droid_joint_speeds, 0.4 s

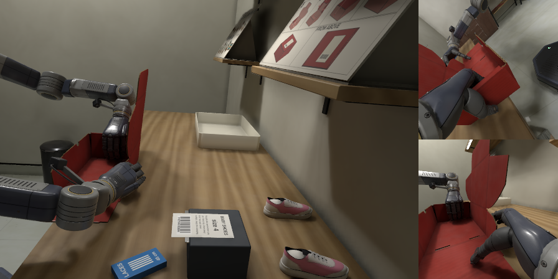R joints 45 50 -57 44 122 -73 -57, 584 -192 837, -7 79 -60, 76 43 48, 96, tips 24 -11 123, 21 106 124, 4 106 125, -13 107 122, -28 105 102. L joints 14 68 -66 40 99 -86 -90, 562 55 818, -2 -8 -100, 31 95 -8, 25, tips 15 -15 125, 21 -56 125, 4 -53 126, -12 -55 121, -27 -50 109. Torso joints 518. Base. Camera 605 -908 1193, 30 91 -30, 95 -28 9

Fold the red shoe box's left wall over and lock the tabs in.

[0.02, 0.01, -0.06, 0.01, 0.05, 0.02, -0.01, 0.00, 0.007, 0.000, 0.001, 0.000, 0.000, 0.000, 0.000, 0.000, 0.000, 0.000, 0.000, 0.000, 0.000, 0.000, 0.000, 0.01, 0.03, 0.00, 0.09, -0.02, -0.01, 0.10, 0.59, 0.000, 0.001, -0.003, 0.000, -0.029, 0.001, 0.000, -0.038, 0.000, 0.000, -0.032, 0.000, 0.000, -0.049, 0.000, 0.001, 0.000, 0.000, 0.000]
